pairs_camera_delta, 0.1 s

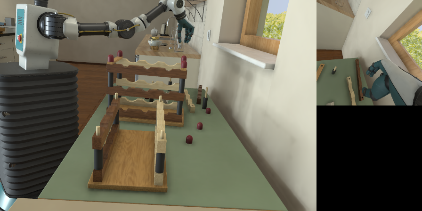R 148 -383 1494, -7 95 31, 73 -16 66, 39, tips 15 20 125, 24 73 125, 7 74 126, -10 40 66, -22 39 60. Base. Camera 455, 7 -95 -32

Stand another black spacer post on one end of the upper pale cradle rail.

position x=+0 y=-1 z=-1 rotation rx=+0.1 ry=+0.0 rz=-0.1 grip=+1 thumb thumb_x=+0 thumb_y=+0 thumb_z=+0 index index_x=+0 index_y=+0 index_z=+0 middle middle_x=+0 middle_y=+1 middle_z=+0 ring ring_x=+0 ring_y=+0 ring_z=+0 little little_x=+0 little_y=+0 little_z=+0 | base forward=+20 left=+8 turn_left=+3.0
